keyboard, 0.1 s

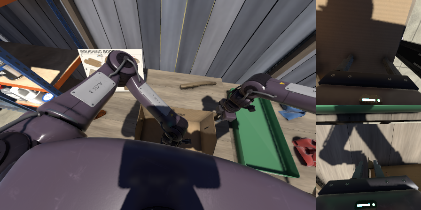R 353 580 248, 0 100 0, -12 0 -99, 30. L 58 666 102, 0 100 0, -13 0 -99, 90. Base. Camera 680, 0 87 50, 100 0 0

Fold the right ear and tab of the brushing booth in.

R> a2 s2 z40
